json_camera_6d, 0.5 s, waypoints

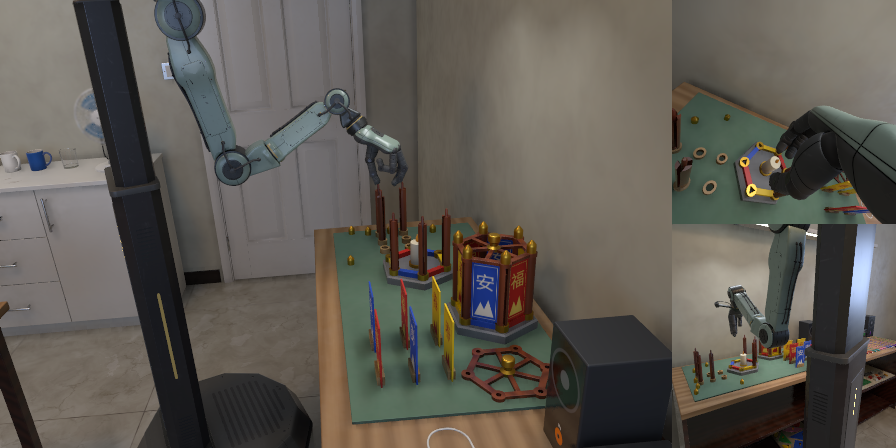R 145 -132 1600, 8 93 37, 96 2 -28, 34, tips 19 30 149, 30 83 150, 8 83 150, -13 48 79. Base. Camera 774, -7 -92 -38
{"arm": {"position": [0.145, -0.132, 1.600], "rotation": [0.267, -0.374, 0.888, 0.960, 0.024, -0.278], "gripper": 0.034, "thumb": [0.019, 0.030, 0.149], "index": [0.030, 0.083, 0.150], "middle": [0.008, 0.083, 0.150], "ring": [-0.013, 0.048, 0.079]}, "base": [0.000, 0.000, 0.000]}

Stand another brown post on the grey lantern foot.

{"arm": {"position": [0.141, -0.124, 1.753], "rotation": [0.040, -0.385, 0.922, 0.997, -0.048, -0.063], "gripper": 0.035, "thumb": [0.019, 0.029, 0.149], "index": [0.030, 0.083, 0.150], "middle": [0.009, 0.083, 0.150], "ring": [-0.013, 0.048, 0.079]}, "base": [0.000, 0.000, 0.000]}
